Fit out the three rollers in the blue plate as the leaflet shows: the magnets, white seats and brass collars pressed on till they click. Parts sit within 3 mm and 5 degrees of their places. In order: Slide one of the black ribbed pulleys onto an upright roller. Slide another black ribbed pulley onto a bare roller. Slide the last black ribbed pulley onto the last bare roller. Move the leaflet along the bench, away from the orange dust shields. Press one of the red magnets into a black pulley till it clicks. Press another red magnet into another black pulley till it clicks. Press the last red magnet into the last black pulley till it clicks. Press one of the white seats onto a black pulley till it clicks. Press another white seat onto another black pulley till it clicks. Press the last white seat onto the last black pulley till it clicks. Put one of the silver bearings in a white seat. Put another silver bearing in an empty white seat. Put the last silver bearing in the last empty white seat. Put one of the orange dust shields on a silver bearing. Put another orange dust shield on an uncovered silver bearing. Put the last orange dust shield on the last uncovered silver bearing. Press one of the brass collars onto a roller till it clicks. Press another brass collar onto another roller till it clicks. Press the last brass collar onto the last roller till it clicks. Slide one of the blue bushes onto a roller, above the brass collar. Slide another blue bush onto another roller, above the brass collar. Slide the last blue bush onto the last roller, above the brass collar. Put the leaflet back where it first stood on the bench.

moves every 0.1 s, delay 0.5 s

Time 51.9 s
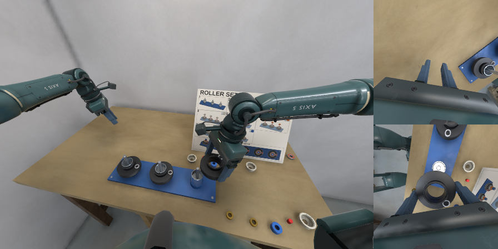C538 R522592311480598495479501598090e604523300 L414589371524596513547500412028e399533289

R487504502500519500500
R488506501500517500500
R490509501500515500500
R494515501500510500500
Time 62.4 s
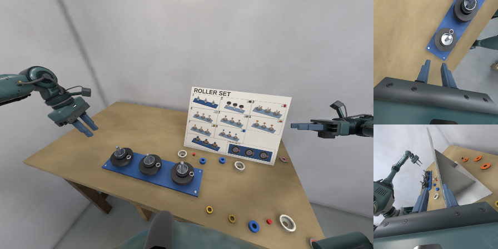C538 R611580350403515519524550583036e620548285 L407583343528596502507500400028e379529268

R495501501
R489502502
R481502504
R475503505
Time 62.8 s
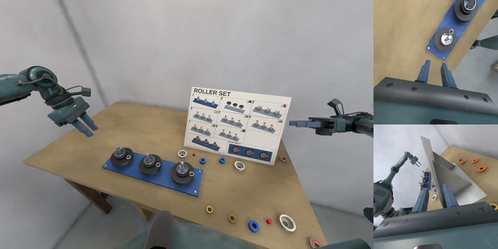C538 R612580352403515519524550583036e618550288 L407583343528596502507500400028e379529268

R472504505
R474504505
R480503504
R486502503
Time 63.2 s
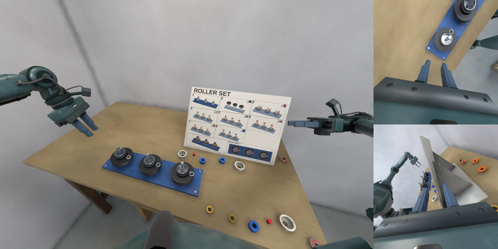C538 R609581353403515519524550583036e620547285 L407583343528596502507500400028e379529269

R492502501
R495501501
hold
hold
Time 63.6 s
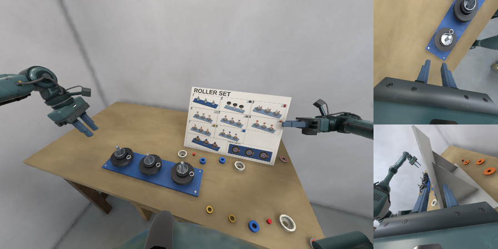C538 R598582355403515519524550583036e622545282 L407583343528596502507500400028e379529269

R500500500500500500464
hold
hold
hold
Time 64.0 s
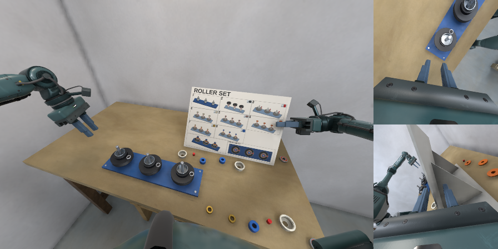C538 R595583356403515519524550583036e623545281 L407583343528596502507500400028e379529269

hold
hold
hold
hold
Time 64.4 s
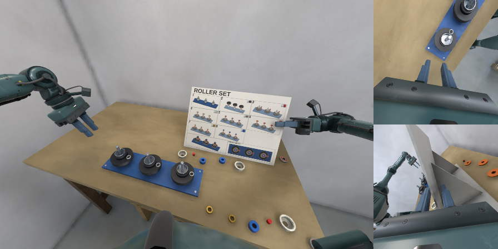C538 R595583356403515519524550583013e623545281 L407583343528596502507500400028e379529268

hold
hold
R499495500
R497488501
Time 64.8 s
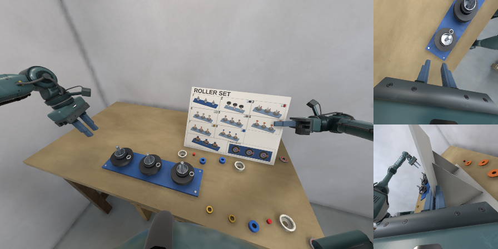C538 R594582356403515519524550583003e623545282 L407583343528596502507500400028e379529269

R490482503
R480481506
R468486509501500504500
R459493511
R455497511
R454498512
R454498512
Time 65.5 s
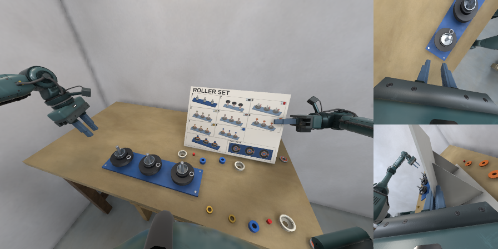C538 R592578357404518520526550583003e624542279 L407583343528596502507500400028e379529268

R454499512
R454499512
R454499512
R454498512e485497521 Le500499500
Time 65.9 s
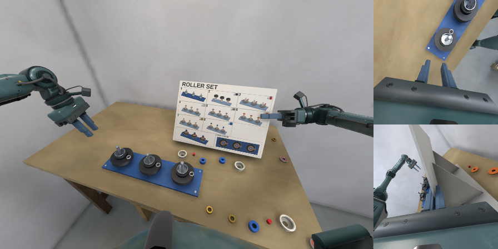C538 R575576362403516520525550583003e623542281 L407583343528596502507500400028e379529268

R455499512
R455499512500499501500
R455500512
R454498512
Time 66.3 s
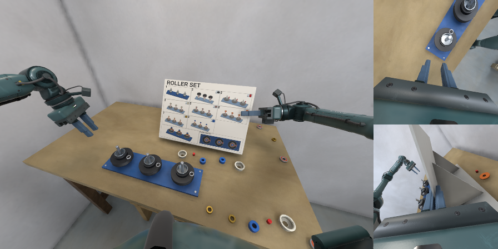C538 R553576368403516520525550583003e619542288 L407583343528596502507500400028e379529268

R455498512
R455498512
R455499512e473502521
R454499511
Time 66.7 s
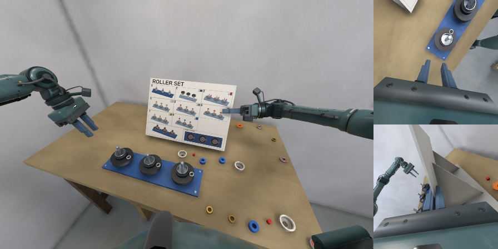C538 R537576373403516519525550583003e611542297 L407583343528596502507500400028e379529268

R454498512
R455499512500500502500
R455498512
R455499512
